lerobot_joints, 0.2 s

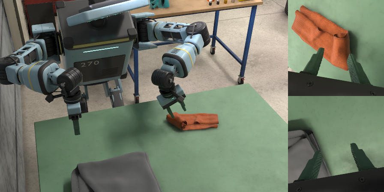R joints 133 33 -89 83 95 -95 -36, 598 -194 164, 9 -1 -100, -99 6 -9, 61. L joints 140 34 -114 96 93 -95 61, 537 258 84, -1 38 -93, 5 -92 -38, 50. Torso joints 351. Base. Camera 1702 -267 1091, -77 24 -59, 30 95 0
{"right_j1.pos": 132.7, "right_j2.pos": 33.0, "right_j3.pos": -89.1, "right_j4.pos": 82.9, "right_j5.pos": 94.5, "right_j6.pos": -95.3, "right_j7.pos": -36.2, "right_grip.pos": 55, "left_j1.pos": 140.4, "left_j2.pos": 33.9, "left_j3.pos": -114.5, "left_j4.pos": 96.5, "left_j5.pos": 93.5, "left_j6.pos": -94.6, "left_j7.pos": 61.4, "left_grip.pos": 46, "t1.pos": 350.5, "forward.pos": 0.0, "left.pos": 0.0, "turn_left.pos": 0.0}

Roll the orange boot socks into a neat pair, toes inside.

{"right_j1.pos": 132.7, "right_j2.pos": 33.0, "right_j3.pos": -89.1, "right_j4.pos": 82.8, "right_j5.pos": 94.5, "right_j6.pos": -95.3, "right_j7.pos": -36.3, "right_grip.pos": 55, "left_j1.pos": 139.8, "left_j2.pos": 32.7, "left_j3.pos": -114.8, "left_j4.pos": 95.2, "left_j5.pos": 94.1, "left_j6.pos": -95.8, "left_j7.pos": 63.0, "left_grip.pos": 50, "t1.pos": 350.5, "forward.pos": 0.0, "left.pos": 0.0, "turn_left.pos": 0.0}
